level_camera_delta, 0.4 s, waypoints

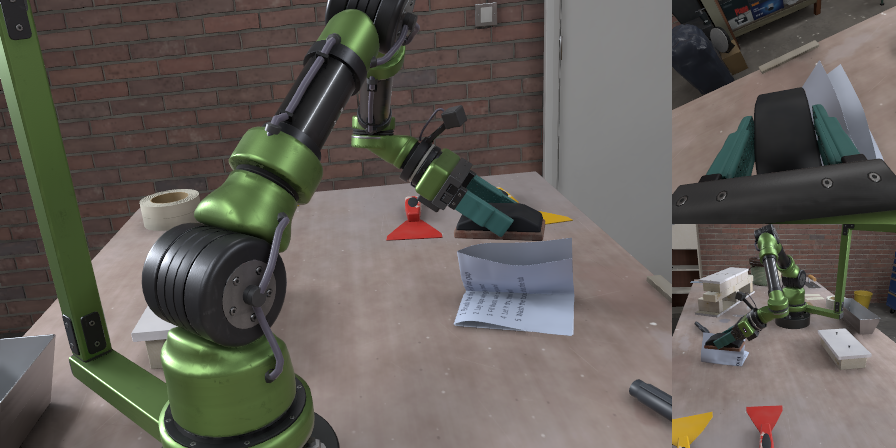R 205 313 868, 78 56 -28, -34 0 -94, 60. Camera 424, -3 33 94, 100 10 0

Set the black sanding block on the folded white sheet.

R507497491500503500491
